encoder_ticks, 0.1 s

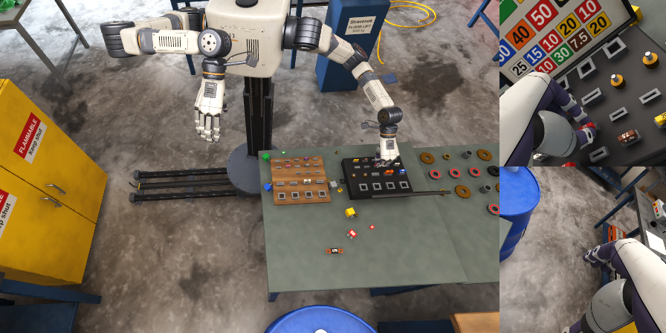R joints 113 18 -85 100 -103 93 -98, 521 16 1380, 0 0 -100, 100 0 0, 96, tips 15 -12 123, 21 106 124, 4 106 125, -13 107 122, -28 104 102. L joints -43 37 44 96 65 -44 -19, 284 624 949, 6 1 -100, -96 -28 -6, 0, tips 15 -39 124, 16 -53 125, 7 -45 63, -10 -43 56, -22 -42 51. Torso joints 892. Base. Camera 1008 241 2019, -48 -14 -86, -22 98 -4
3334,2250,1086,3191,877,3112,930,96,15,-12,123,21,106,124,4,106,125,-13,107,122,-28,104,102,1563,2467,2546,3137,2792,1545,1829,0,15,-39,124,16,-53,125,7,-45,63,-10,-43,56,-22,-42,51,892,0,0,2048

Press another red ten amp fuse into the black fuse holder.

3335,2244,1086,3186,877,3113,930,96,15,-12,123,21,106,124,4,106,125,-13,107,122,-28,104,102,1568,2470,2541,3120,2796,1548,1818,0,21,-59,116,21,-34,116,7,-45,63,-10,-44,55,-21,-42,51,892,0,0,2048
